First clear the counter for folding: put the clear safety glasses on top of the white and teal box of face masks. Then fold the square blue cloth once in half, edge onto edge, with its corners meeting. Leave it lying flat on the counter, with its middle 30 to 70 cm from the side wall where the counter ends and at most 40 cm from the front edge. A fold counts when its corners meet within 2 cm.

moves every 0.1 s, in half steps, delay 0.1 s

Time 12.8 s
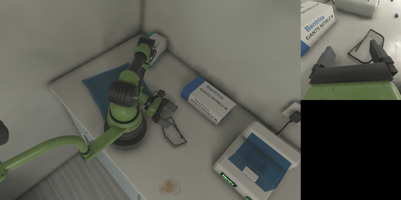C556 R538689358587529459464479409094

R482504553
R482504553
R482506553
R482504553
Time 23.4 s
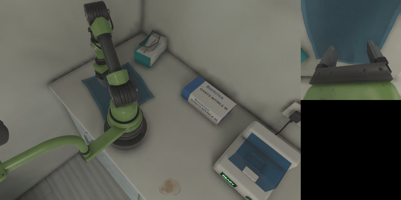C556 R467688402520597485435502424080

hold
hold
hold
R500520500499500501500
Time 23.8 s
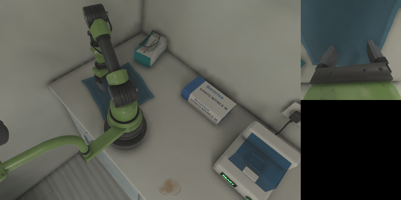C556 R466691400519597483432501427080

R501538499
R501546499
R500540500
R490526502
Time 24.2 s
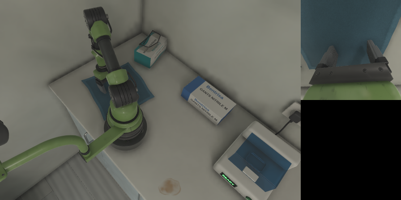C556 R466696400519597482432500427080

R480512504
R466504505500500500497
R456504507500500500509
R448504507
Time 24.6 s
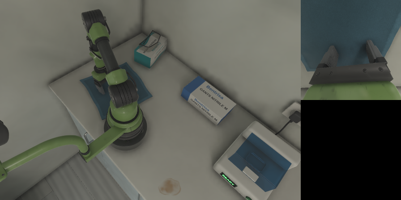C556 R463698401519597482431500427077

R448504507
R452504506
R461504505
R475498504
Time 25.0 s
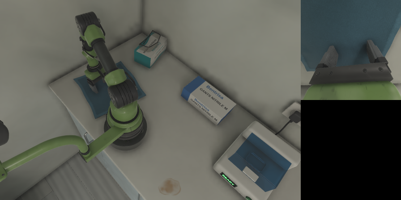C556 R455698402519597482431500427079

R486494501
R494494500
hold
R500496500
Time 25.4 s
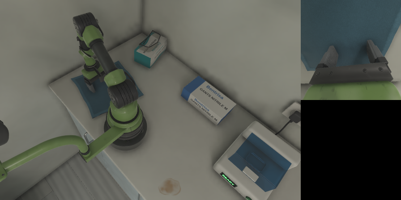C556 R453698402519597482432500427079

hold
hold
hold
R508480499500504500500
R523460501500510500496
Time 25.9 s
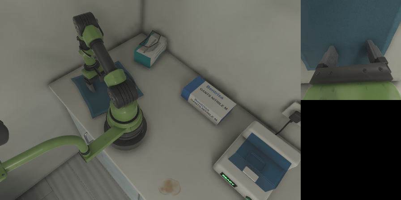C556 R453697402519597482432500427079

R557450499499530499500
R592456493496548499481
R621468482494566498500
R634476467493578499485
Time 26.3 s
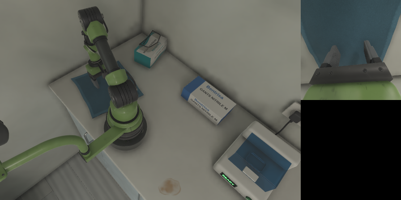C556 R460691402516596479423499437060

R636484449494586498500
R631488437494590498497
R616494429493586496500
R596498431493580496500
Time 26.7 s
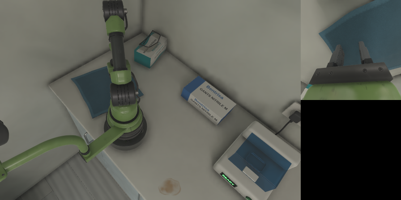C556 R481687395505596471403498477042

R572506443496566496500
R550512462496550496500
R528512477497530497500
R515508489
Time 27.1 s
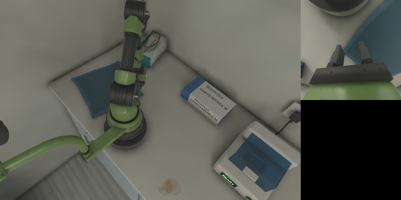C556 R495688386494595469401499516042

hold
R501502499
hold
hold
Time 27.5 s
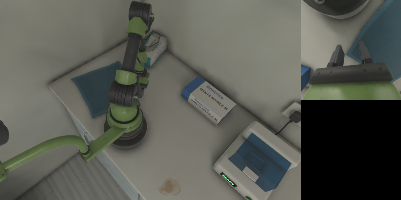C556 R497689385493595468403500522042

R504512514
R509524529
R511538536500498500500
R511542536
R507542525
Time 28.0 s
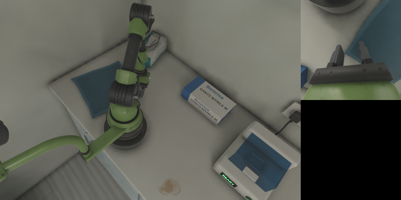C556 R498692388493594468402500522042

R504534517
R501522508
R496512504501500499489
R492504503
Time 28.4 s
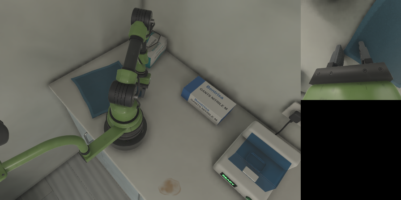C556 R498698391493594468402500521042

R486504504500500500490
R485504502
R485504502500500500490
R485504502
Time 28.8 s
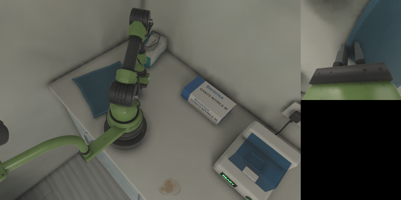C556 R497698392493595468402500521021

R486504501500500500494
R489502501499500501494
hold
hold
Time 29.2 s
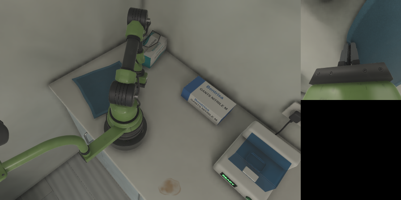C556 R495698392493595468402500521005

R497502500
R497502500500500500490
hold
hold
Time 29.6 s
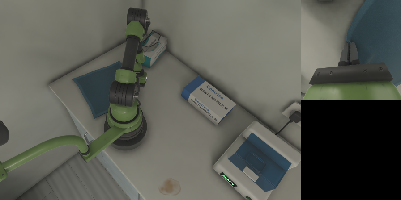C556 R494698393493594468402500521004

hold
R490486499500494497500
R477470499500490494500
R456458498498484487500
R438452501496480483500
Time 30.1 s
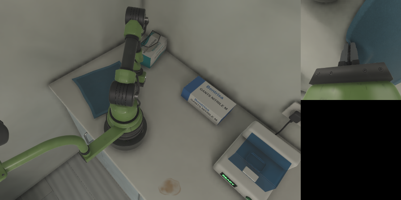C556 R493696393495595468402501519004

R421458505496480480500
R413468508496484480500
R407478511498488482500
R403482513498490482500
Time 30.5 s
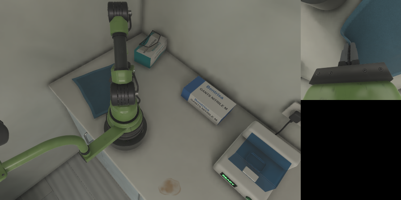C556 R482689393508594466401512509004

R402484514498492485500
R402486514499492486500
R402488512498488487500
R401490506498482487500
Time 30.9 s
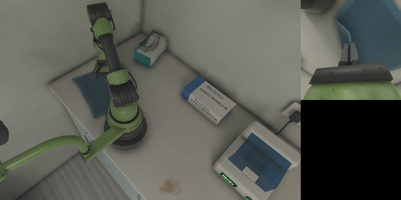C556 R466686396519592466402522504003

R405494493496472486500
R411498480496464486500
R422504468496458486500
R433506461495454488500
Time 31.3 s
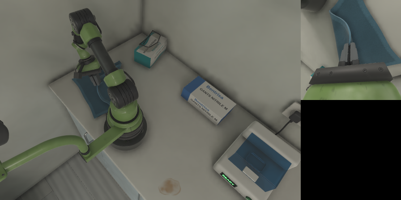C556 R451685395531590468405530490003

R442508459495452488500
R448506459495450488500
R455506460495450488500
R465504461495450488500
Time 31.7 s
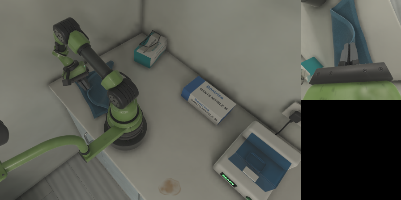C556 R441686389545586476413536465003

R478502462494450489500
R492498461494450489500
R508496461495452488500
R518492462495450488500
